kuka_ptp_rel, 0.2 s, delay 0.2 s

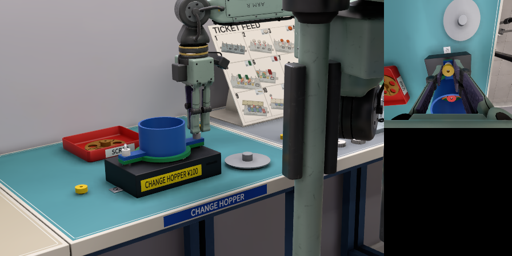R joints 44 114 -78 122 -64 87 161, 575 150 107, 0 0 -100, -99 -17 0, 24. Torso joints 606. Base. Camera -683 594 479, 91 -31 -28, -34 -94 -3

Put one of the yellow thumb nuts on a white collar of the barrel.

PTP_REL {A1 0.03, A2 -0.12, A3 0.14, A4 0.10, A5 -0.21, A6 0.08, A7 -0.85}
GRIP(38.5)
